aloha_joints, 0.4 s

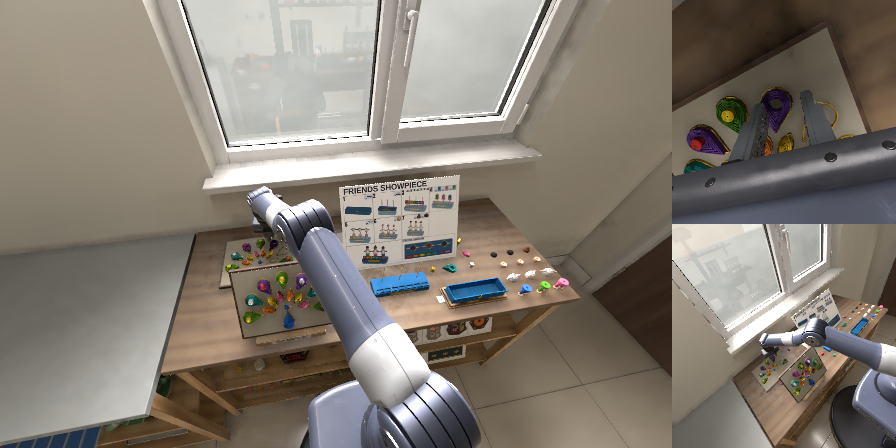R joints -23 79 31 -7 62 36, 706 248 50, 18 -4 -98, -18 -98 0, 35. Torso joints 497. Base. Camera 22 141 785, 69 -12 -71, -17 -98 0
[-0.398, 1.373, 0.544, -0.115, 1.076, 0.630, 0.32, 0.497, 0.000, 0.000, 0.000]

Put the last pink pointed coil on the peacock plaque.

[-0.308, 1.086, 0.976, -0.071, 0.930, 0.520, 0.22, 0.497, 0.000, 0.000, 0.000]
